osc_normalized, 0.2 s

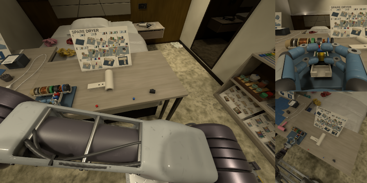R 700 591 81, 100 -2 -2, -2 -100 0, 4, tips 18 -12 129, 18 7 128, -18 14 131, -18 -14 131. Base. Camera 292 175 559, 62 -12 -78, -20 -98 0

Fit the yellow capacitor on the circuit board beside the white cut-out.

[0.006, -0.001, 0.008, 0.006, 0.098, 0.000, 1.00, 0.000, 0.033, -0.016, 0.000, -0.044, -0.024, 0.000, -0.044, -0.025, 0.000, 0.044, -0.024, 0.000, 0.000, 0.000]
